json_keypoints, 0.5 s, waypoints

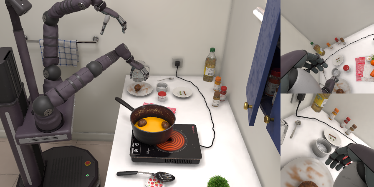R 653 271 115, 0 0 -100, 96 -29 0, 93, tips 15 -12 140, 21 96 140, 4 96 141, -12 97 136, -27 99 121. L 479 97 541, 0 0 -100, -100 -10 0, 114, tips 15 24 137, 21 -109 141, 4 -109 141, -13 -110 136, -28 -111 118. Camera 418 -1484 1118, 12 83 -54, 99 -14 -1
{"right": {"points": [653.1, 270.5, 235.4, 599.4, 286.9, 115.4, 707.1, 254.2, 115.5], "thumb": [15.3, -11.8, 139.8], "index": [21.0, 95.5, 140.3], "middle": [4.0, 96.0, 140.5], "ring": [-12.5, 97.2, 136.0], "little": [-27.3, 99.3, 120.9]}, "left": {"points": [479.4, 97.3, 661.3, 412.3, 90.3, 541.5, 545.9, 103.6, 541.1], "thumb": [15.0, 24.4, 137.4], "index": [21.1, -109.2, 140.6], "middle": [4.0, -109.3, 140.5], "ring": [-12.5, -110.0, 135.9], "little": [-28.1, -111.1, 118.1]}}

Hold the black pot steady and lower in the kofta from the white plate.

{"right": {"points": [652.8, 270.1, 208.7, 603.9, 283.7, 88.7, 701.7, 255.4, 88.8], "thumb": [15.3, -6.8, 139.8], "index": [21.0, 89.5, 140.3], "middle": [4.0, 91.0, 140.5], "ring": [-12.5, 92.2, 135.9], "little": [-27.3, 95.3, 120.9]}, "left": {"points": [479.4, 96.7, 661.1, 412.2, 90.9, 541.3, 546.0, 102.3, 541.0]}}
